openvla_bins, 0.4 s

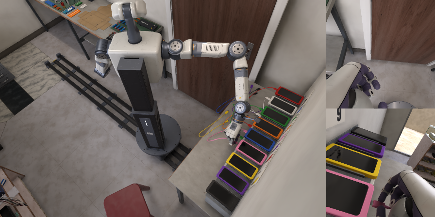R 429 205 1229, 26 75 61, -74 56 -37, 0, tips 15 36 106, 19 57 110, 7 45 63, -10 43 56, -22 42 51. L -138 -435 1683, 45 85 29, -36 46 -81, 14, tips 17 -26 106, 17 -67 108, 7 -43 74, -10 -40 66, -21 -39 60. Base. Camera 2104, -10 -54 -84

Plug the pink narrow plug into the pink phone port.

132 131 126 128 128 128 0 128 128 128 128 128 128 128 128 128 128 128 128 128 128 128 128 128 128 128 128 128 39 128 128 128 128 128 128 128 128 128 128 128 128 128 128 128 128 128 128
